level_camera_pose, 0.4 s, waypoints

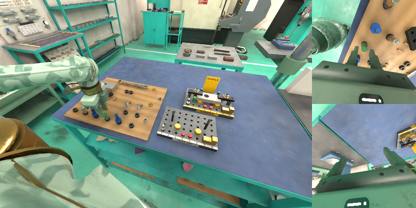R 497 264 130, 26 87 41, -84 -1 54, 110. L -239 390 339, 0 100 0, 4 0 100, 33. Base. Camera 1323, 0 71 70, 100 0 0
R624566283526587541416499554110 L440597335500600500504500600033 B500500500

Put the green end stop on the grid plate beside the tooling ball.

L440603335
